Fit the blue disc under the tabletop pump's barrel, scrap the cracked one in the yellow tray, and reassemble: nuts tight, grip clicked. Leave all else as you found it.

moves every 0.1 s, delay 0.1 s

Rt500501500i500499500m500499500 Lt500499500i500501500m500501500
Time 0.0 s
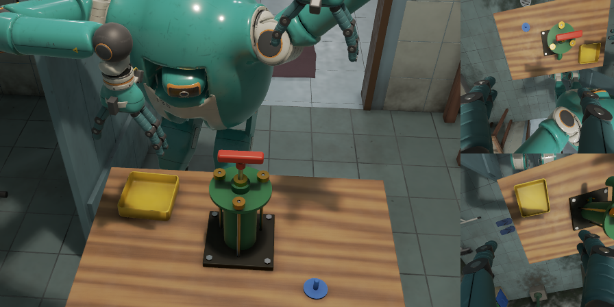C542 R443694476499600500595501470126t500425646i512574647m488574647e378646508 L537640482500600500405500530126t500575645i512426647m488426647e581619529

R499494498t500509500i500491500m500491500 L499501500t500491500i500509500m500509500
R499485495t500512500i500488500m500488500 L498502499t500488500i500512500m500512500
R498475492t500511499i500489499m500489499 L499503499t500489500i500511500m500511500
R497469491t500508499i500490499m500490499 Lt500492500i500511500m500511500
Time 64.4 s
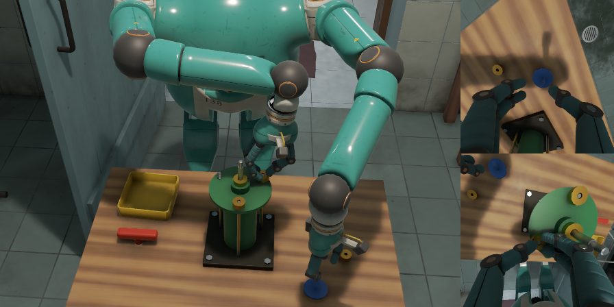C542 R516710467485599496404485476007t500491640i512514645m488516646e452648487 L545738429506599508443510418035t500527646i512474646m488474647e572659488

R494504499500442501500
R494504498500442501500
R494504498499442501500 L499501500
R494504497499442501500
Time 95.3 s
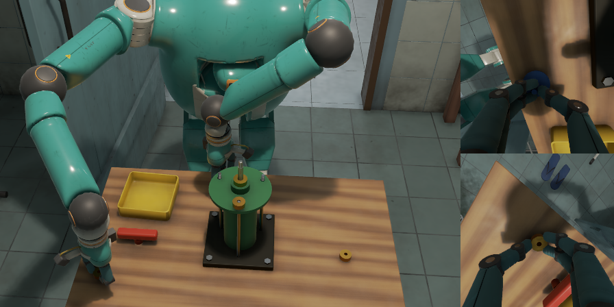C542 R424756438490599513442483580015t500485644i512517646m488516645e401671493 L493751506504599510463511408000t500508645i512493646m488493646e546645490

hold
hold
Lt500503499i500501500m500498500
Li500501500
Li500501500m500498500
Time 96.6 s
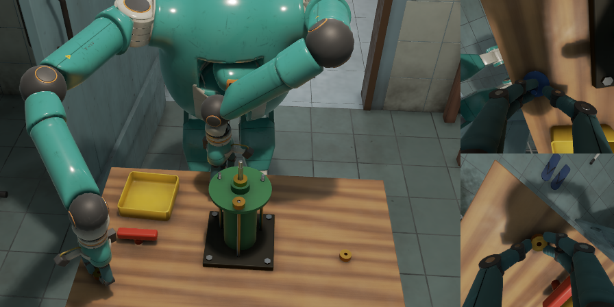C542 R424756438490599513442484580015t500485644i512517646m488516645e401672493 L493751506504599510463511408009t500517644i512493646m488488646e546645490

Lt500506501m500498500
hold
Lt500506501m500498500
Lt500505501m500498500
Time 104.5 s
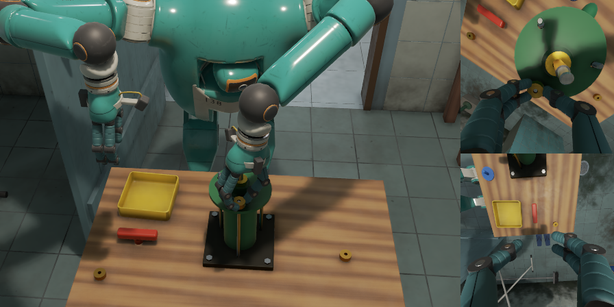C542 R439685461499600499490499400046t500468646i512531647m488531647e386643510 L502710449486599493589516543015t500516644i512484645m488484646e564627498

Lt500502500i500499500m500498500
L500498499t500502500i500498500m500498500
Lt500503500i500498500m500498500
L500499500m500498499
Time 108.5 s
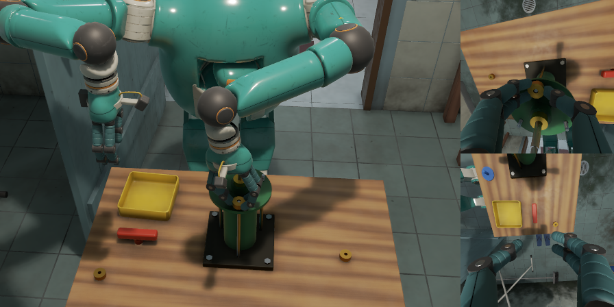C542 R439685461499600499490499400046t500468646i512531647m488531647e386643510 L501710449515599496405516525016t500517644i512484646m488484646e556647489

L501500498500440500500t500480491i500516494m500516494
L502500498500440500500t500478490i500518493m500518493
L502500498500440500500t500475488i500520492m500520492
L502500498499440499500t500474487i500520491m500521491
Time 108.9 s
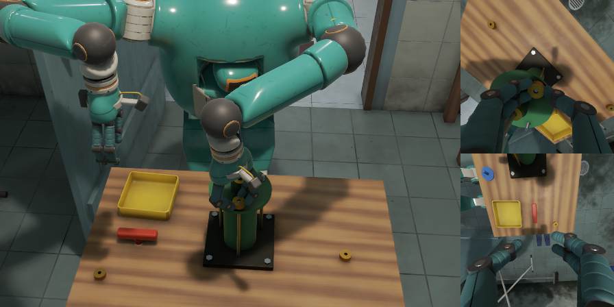C542 R439685461499600499490499400046t500468646i512531647m488531647e386643510 L501710448512599509419516444015t500517644i512484646m488484646e552648489

L503500499499439499500t500475487m500520491e509496501
L503500500500439500500t500476488i500519492m500519492
L503500500500440500500
L503500500500440500500t500477489i500518492m500518492e517488504
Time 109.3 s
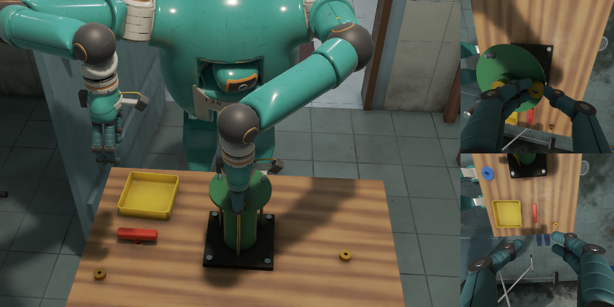C542 R439685461499600499490499400046t500468646i512531647m488531647e386643510 L501710448499599516504516401015t500516644i512484646m488485646e556647489

L503500501500440500500
L503500501500439500500
L502500502500439500500t500478490i500518493
L502500502500440500500
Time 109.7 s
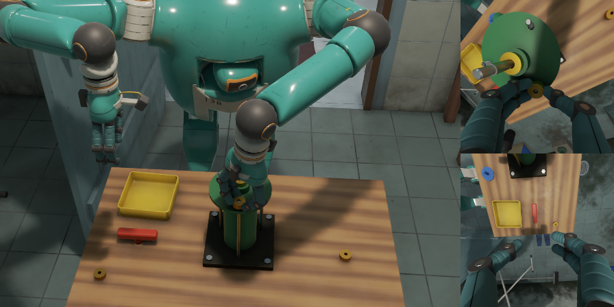C542 R439685461499600499490499400046t500468646i512531647m488531647e386643510 L502710448487599509579516441015t500516644i512484646m488484646e563641491

L501500502500440500500m500518493e504475512
L501500502500440500500t500479490
L500500502500443500500
L500500501500464500500
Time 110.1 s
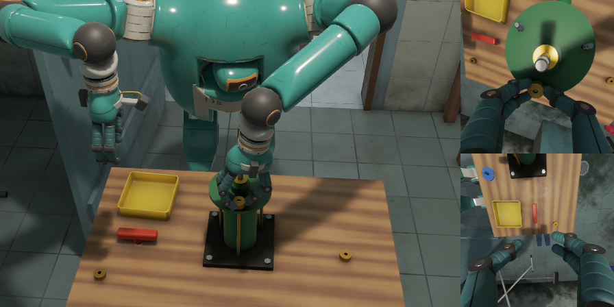C542 R439685461499600499490499400046t500468646i512531647m488531647e386643510 L502710449485599496596516523015t500516644i512484646m488484646e566631496

Lt500480491i500517493m500517493
L501500500500498500500
Lt500481491
hold
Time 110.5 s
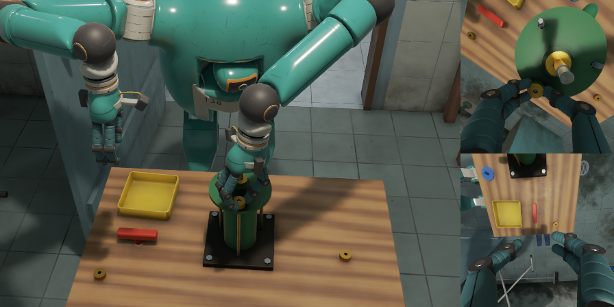C542 R439685461499600499490499400046t500468646i512531647m488531647e386643510 L502710449486599493589516544015t500516644i512484646m488484646e564627498

Lt500485494i500513495m500512495
L501499500t500495499i500504499m500504499
Lt500501500i500499500m500499500
L500498500t500502500i500498500m500498500
L500498500500502500500t500503500i500498500m500498500
L500498500500504500500t500504500i500497500m500497500
L500500500500509500500t500505500i500496500m500495500
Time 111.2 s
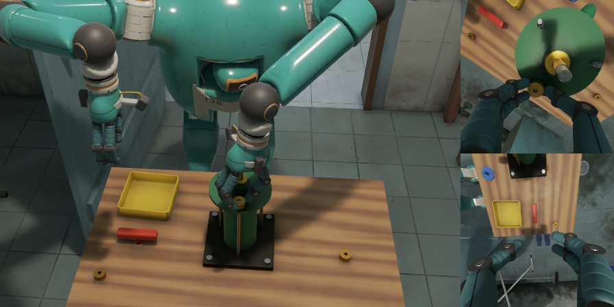C542 R439685461499600499490499400046t500468646i512531647m488531647e386643510 L502709449486599493589516542022t500519645i512480647m488481647e564627498

L500500499500528500500i500496500
L500499498500548501500
L501499497501558502500t500502501i500499500
L500499497501560502500
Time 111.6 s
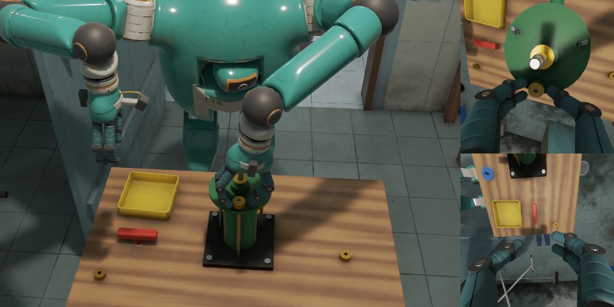C542 R439685461499600499490499400046t500468646i512531647m488531647e386643510 L502709449483599501598517494030t500524645i512476647m488476647e567632496

L499499498501560502500
L498498498502561502500
L498498498502561502500
L497498498502560501500
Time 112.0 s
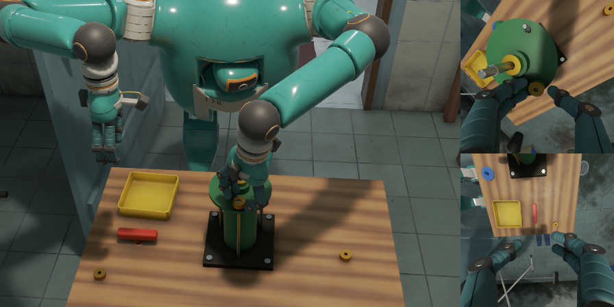C542 R439685461499600499490499400046t500468646i512531647m488531647e386643510 L502708448488598517557521421032t500525646i512476647m488476647e563643491

L497499499502560501500
L496500500501561500500e470507499
L497501501499561500500e478500501
L497500502498561501500
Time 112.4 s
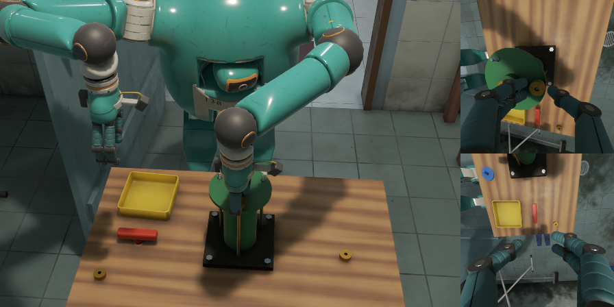C542 R439686461499600499490499400046t500468646i512531647m488531647e386643510 L501708448506597522475522406032t500525646i512476647m488476647e551649489

L498502502498561502500
L499502502498560502500
L500502502499560503500
L499502503500561503500
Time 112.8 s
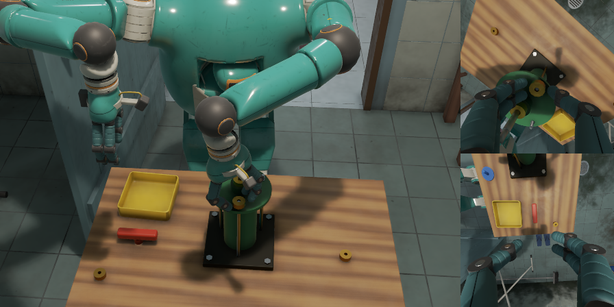C542 R439685461499600499490499400046t500468646i512531647m488531647e386643510 L501708448517598507410519460032t500525646i512476647m488476647e550648489

L500502503500560502500
L500501502500556502500e516497500
L501501501501535501500
L500500500500513500500
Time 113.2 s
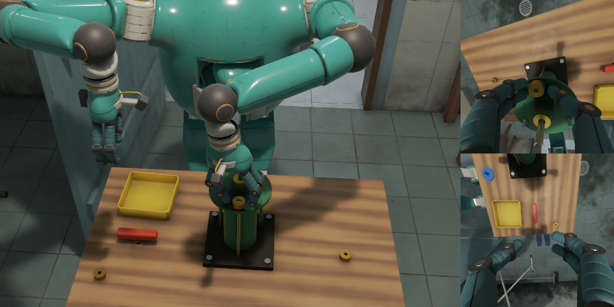C542 R439685461499600499490499400046t500468646i512531647m488531647e386643510 L501709449514599493410516540032t500525646i512476647m488476647e557647489

L500501500500502500500
hold
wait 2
Lt500494500i500505500m500505500
hold
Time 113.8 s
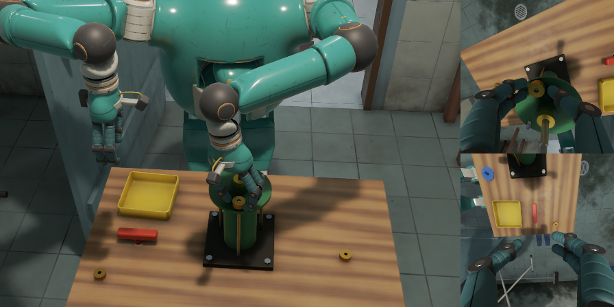C542 R439685461499600499490499400046t500468646i512531647m488531647e386643510 L501709449514599493412516544032t500525646i512476647m488476647e558647489

L500501500500499500500t500494500i500505500m500505500
L500502500500498500500t500495500i500505500m500505500
L500502500500497500500t500491497i500507498m500506498
L500501500500492500500t500481491i500514494m500514494
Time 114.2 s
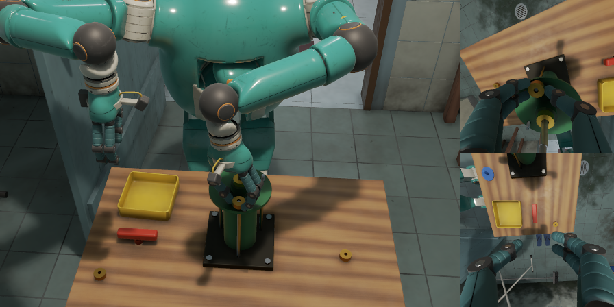C542 R439685461499600499490499400046t500468646i512531647m488531647e386643510 L501709449514599493411516543021t500519646i512481647m488481647e558647489

L500501499500472500500t500476488i500518492m500518492
L500501498500452500500t500480490i500515494m500515494
L501500497500442500500t500479490i500517493m500516494
L501500498500440500500t500478490
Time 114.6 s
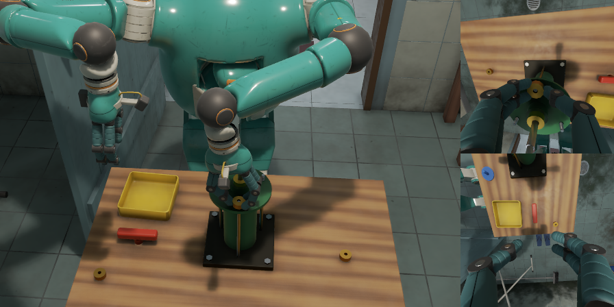C542 R439685461499600499490499400046t500468646i512531647m488531647e386643510 L501710449515599499401515506015t500516645i512484646m488484646e555647489

L502500498500440500500t500478489i500518493m500517494e494499500
Re500498501 L502500498500439499500
L503500499500439499500
L503500499499440500500
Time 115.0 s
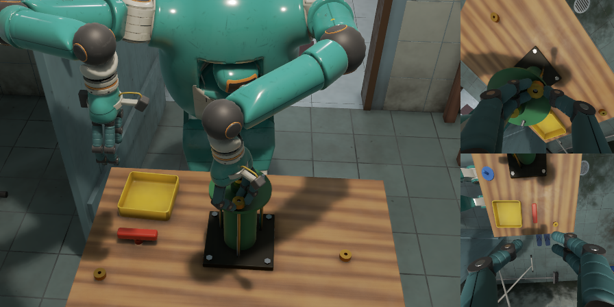C542 R439686461499600499490499400046t500468646i512531647m488531647e386643510 L501710448510599512434516427015t500516645i512484646m488484646e552648489

L503500500500440500500t500479490i500517493m500515494
L503500501500440500500
L503500501500439500500t500480491i500516494
L503500502500440500500
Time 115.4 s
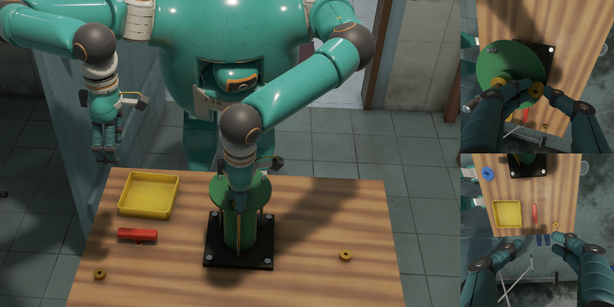C542 R439685461499600499490499400046t500468646i512531647m488531647e386642510 L501710448497599515515516402015t500516645i512484646m488484646e558646489

L503500502500440500500e516482507
L502500502500440500500
L502500503500439500500
L501500503500440500500t500481492i500515494m500514495
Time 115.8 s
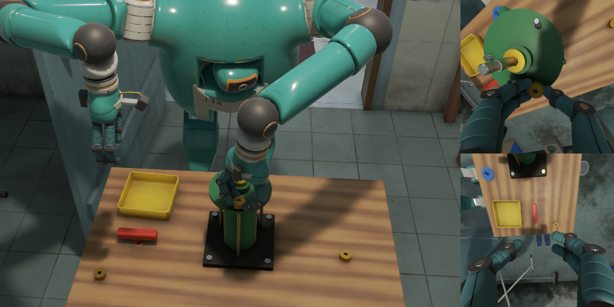C542 R439685461499600499490499400046t500468646i512531647m488531647e386642510 L502710448486599508585516450015t500516645i512484646m488484646e565639492

L500500503500440500500
L500500503500443500500
L500500502500464500500t500482492
L500500501500486500500
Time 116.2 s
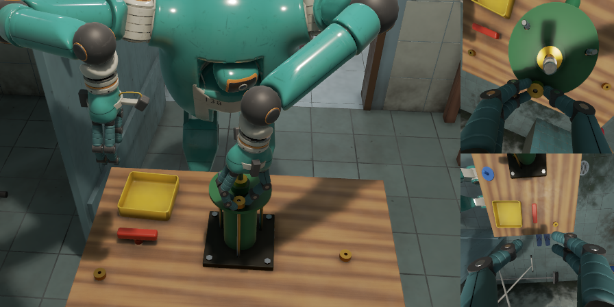C542 R439685461499600499490499400046t500468646i512531647m488531647e386642510 L502710449485599494593516533015t500516645i512484646m488484646e566630497

hold
L500500500t500483493i500514495m500513495
Lt500488495i500511496m500510496
Lt500496499i500504499m500503499
L500499500500501500500t500501500i500499500m500499500
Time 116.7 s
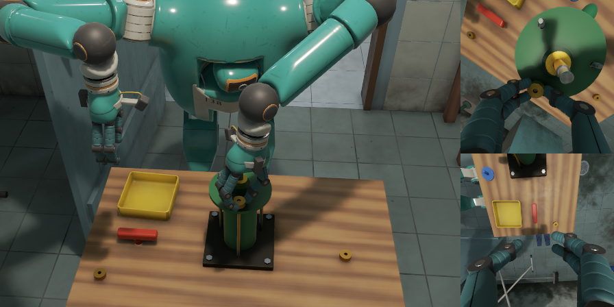C542 R439685461499600499490499400046t500468646i512531647m488531647e386642510 L502710449486599493589516544016t500516645i512483646m488483646e565628498

L500498500t500502500i500498500m500498500
L500498500500501500500t500503500i500497500m500497500
L500498500500503500500t500504500i500496500m500496500
L500499500500509500500t500505500i500495500m500495500
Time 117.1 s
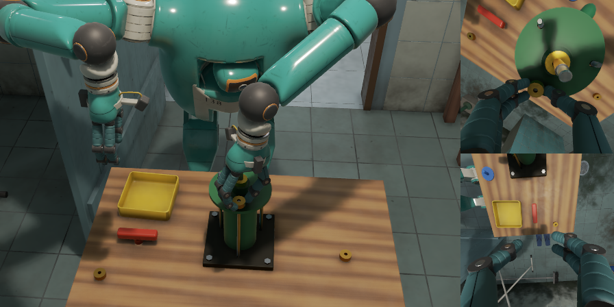C542 R439685461499600499490499400046t500468646i512531647m488531647e386642510 L502709449486599493589516543021t500519645i512480647m488481646e565628498

L500500499500528501500t500504500i500497500
L501500498501548501500t500503500m500498500
L501499497501558501500
L500499497501560502500
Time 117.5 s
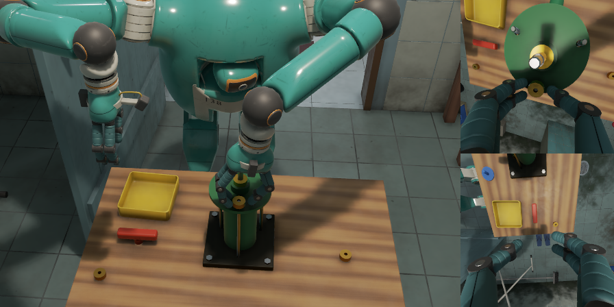C542 R439685461499600499490499400046t500468646i512531647m488531647e386642510 L502709449484599501599516495031t500524645i512477647m488476647e567633495

L499499498501560503500
L498498498501560503500e482517491
L497498498502561502500
L497498498502561501500
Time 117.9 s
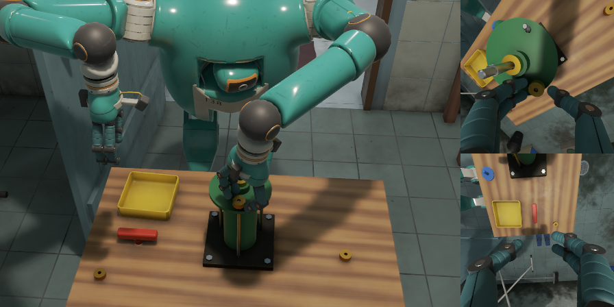C542 R439685461499600499490499400046t500468646i512531647m488531647e386642510 L502708448487598515566520428031t500525645i512477647m488476647e564643491

L497499499502561500500
L497499500501560500500
L497501502499561500500
L498502502498561501500
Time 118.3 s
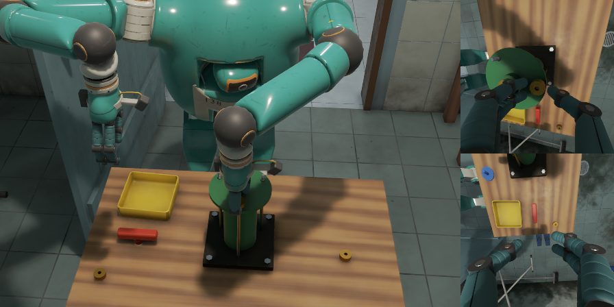C542 R439685461499600499490499400046t500468646i512531647m488531647e386642510 L501707448503597522485523404031t500525645i512477647m488476647e551649489

L498502502498561502500
L498502502498560502500
L499502502499560503500e511494501
L500503502500556504500
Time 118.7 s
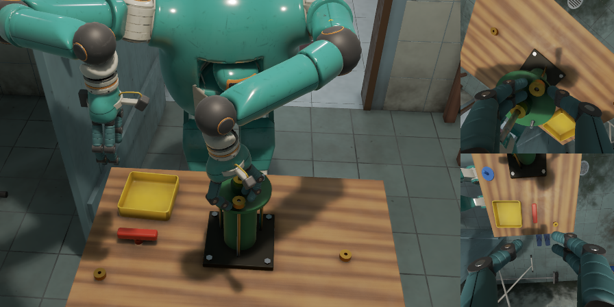C542 R439685461499600499490499400046t500468646i512531647m488531647e386642510 L501708449517598507410519461031t500525645i512477647m488476647e550648489

L500502501500535503500
L500501501500513501500
L500500500
hold
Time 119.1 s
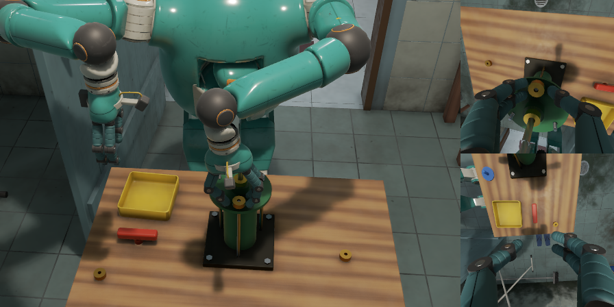C542 R439685461499600499490499400046t500468646i512531647m488531647e386642510 L501709449516599500401516502031t500525645i512477647m488476647e554647489

Lt500496500i500504500m500504500
Lt500495500i500505500m500505500
L500501500t500495500i500505500m500505500
L500501500500499500500t500495500i500505500m500505500
L500502500500498500500t500493497i500506498m500505498
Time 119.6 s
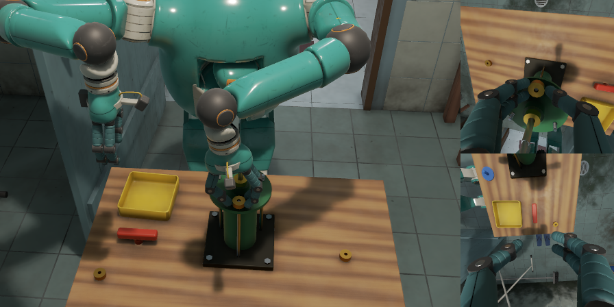C542 R439685461499600499490499400046t500468646i512531647m488531647e386642510 L501709449516599500401516501023t500520645i512481647m488480647e554647489

L500502500500497500500t500477489i500518492m500517493
L500502500500492500500t500466479i500528486m500526487
L500501499500473500500t500468481
L501500498500452500500m500524489
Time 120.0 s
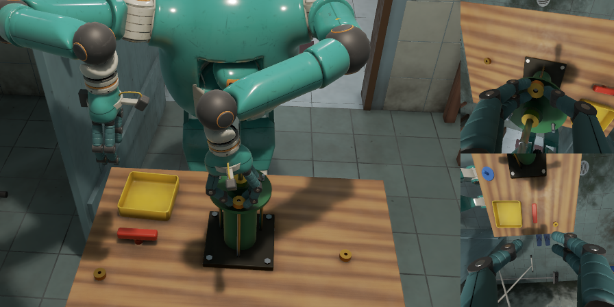C542 R439685461499600499490499400046t500468646i512531647m488531647e386642510 L501710449515599501401515495016t500516644i512483646m488485645e554648489

L502500498500442500500i500528487
L502500498500440499500t500469482m500525489e498498501
L503500499500440499500
L503500499500439499500
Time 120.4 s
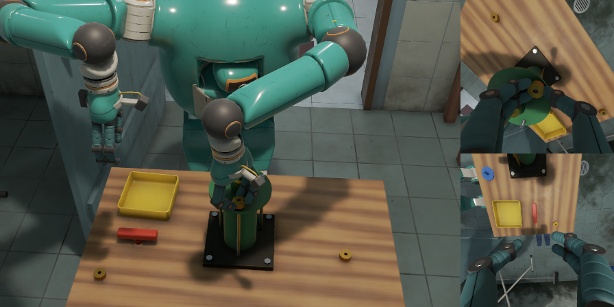C542 R439685461499600499490499400046t500468646i512531647m488531647e386642510 L501710448510599512433516428015t500516643i512483646m488485645e552648489

L503500500500439500500
L504500500499439500500
L503500501500440500500t500470483i500527487m500523489
L503500502500440500500e519487505
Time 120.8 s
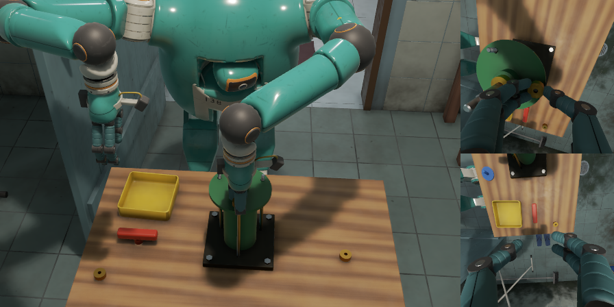C542 R439685461499600499490499400046t500468646i512531647m488531647e386642510 L501709448499599516504516401015t500516644i512483646m488485645e558647489

L503500502500440500500
L503500503500439500500
L502500503500439500500e513478511
L501500503500440500500
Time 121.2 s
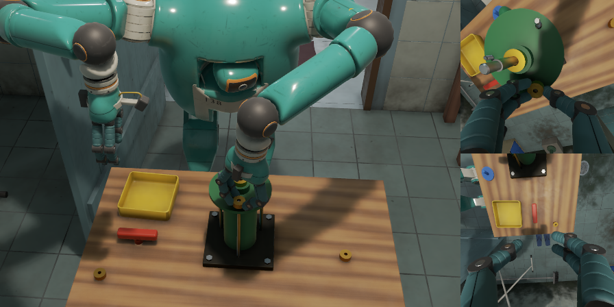C542 R439685461499600499490499400046t500468646i512531647m488531647e386642510 L502709448486599508585516450015t500516643i512483646m488485645e566641492

L500500503500440500500t500471484
L500500503500444500500
L500500502500465500500
L500500501500486500500
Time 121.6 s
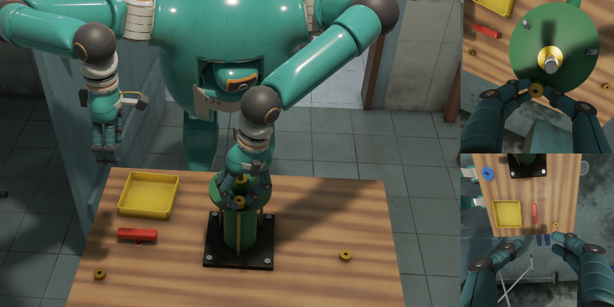C542 R439685461499600499490499400046t500468646i512531647m488531647e386642510 L502709449485599494593516533015t500516644i512483646m488485645e566631497

hold
hold
L500499501t500478489i500520491m500517492
L500499501500501500500t500492497i500507498m500506498
L500498501t500501500i500499500m500499500
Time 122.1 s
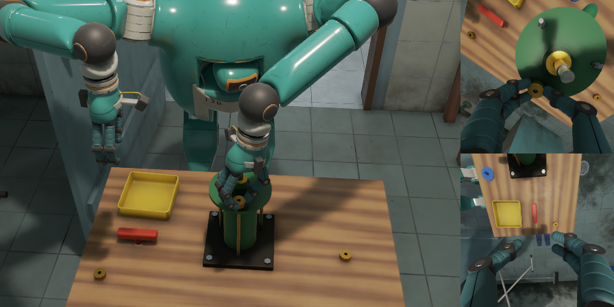C542 R439685461499600499490499400046t500468646i512531647m488531647e386642510 L502709449486599493588516544015t500516644i512483646m488485645e566629497

L500498501500501500500t500502500i500498500m500498500
L500498501500503500500t500503500i500498500m500498500
L500498500500509500500t500503500i500498500m500498500
L500499499500528500500
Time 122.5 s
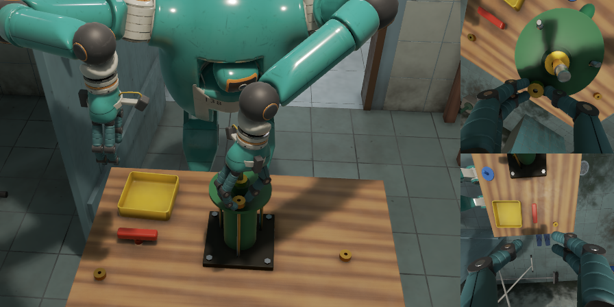C542 R439685461499600499490499400046t500468646i512531647m488531647e386642510 L502709449486599493590516540022t500520644i512480646m488481646e566629497

L501500498500547501500t500500499
L501500497501556502500t500499500
L500499497501558502500
L498498498501559502500m500500499e488520490
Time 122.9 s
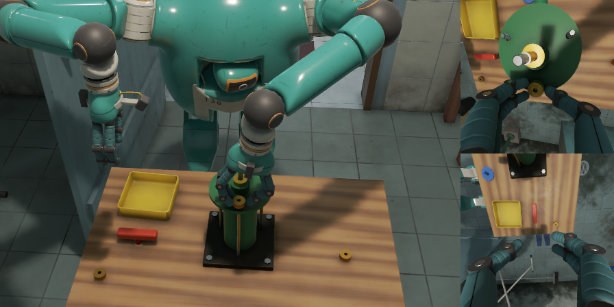C542 R439685461499600499490499400046t500468646i512531647m488531647e386642510 L502708449483598505595517475024t500520644i512478646m488480646e568637494

L498498498502558502500t500502501i500499500m500498500
L498498498502558502500t500503501i500498500m500497500
L498498498502559502500t500503501m500497501
L497499499502559501500t500503501
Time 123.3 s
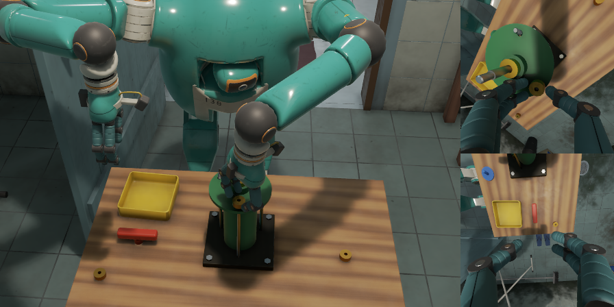C542 R439685461499600499490499400046t500468646i512531647m488531647e386643510 L502707448489598518552521417026t500522645i512478646m488479646e562645490

L497499500501558500500
L497500501499558500500m500499500
L497501501498558500500
L498502502498559501500e494495502
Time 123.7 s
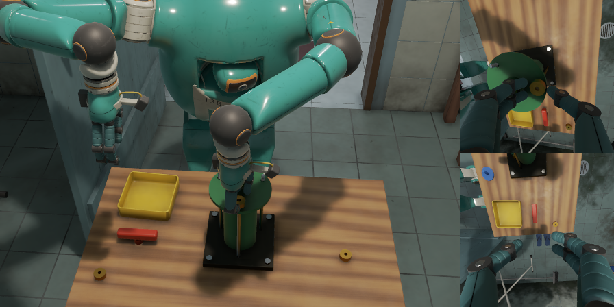C542 R439685461499600499490499400046t500468646i512531647m488531647e386643510 L501707448508598520462522410031t500524646i512476646m488477646e550650488

L498502502498559502500
L500503502498559503500
L500503502499554504500
L500502502500534503500
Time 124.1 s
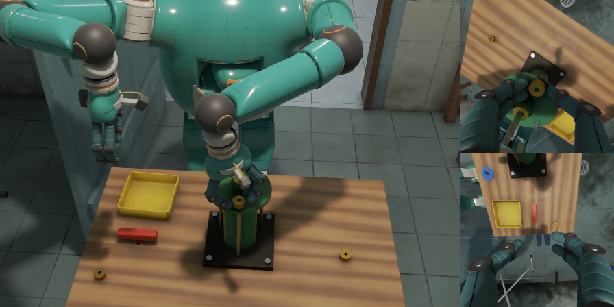C542 R439685461499600499490499400046t500468646i512531647m488531647e386643510 L501708449517598505406517470031t500524646i512476646m488476646e551648489

L499501501500513501500
hold
hold
Lt500496500i500504500m500504500
